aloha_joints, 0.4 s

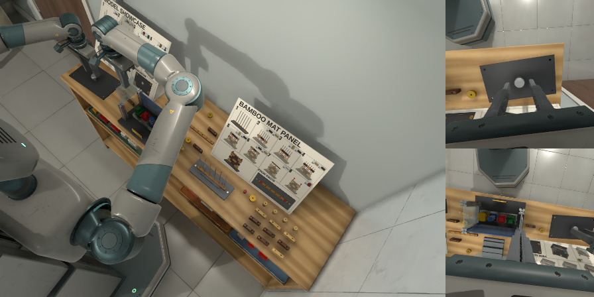R joints 104 -4 -91 80 -76 90 -86, 552 160 217, 0 0 -100, 17 99 0, 2. L joints 83 61 -87 95 -94 87 -151, 607 437 58, -1 0 -100, 10 100 0, 50. Torso joints 631. Base. Camera 73 -467 1141, 42 15 -89, 50 -86 9
[1.454, 1.057, -1.524, 1.656, -1.634, 1.524, -2.638, 0.39, 1.816, -0.076, -1.589, 1.401, -1.331, 1.575, -1.494, 0.01, 0.631, 0.000, 0.000, 0.000]

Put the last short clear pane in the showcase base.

[1.454, 1.056, -1.524, 1.655, -1.634, 1.524, -2.638, 0.39, 1.754, -0.074, -1.633, 1.428, -1.386, 1.522, -1.477, 0.00, 0.631, 0.000, 0.000, 0.000]
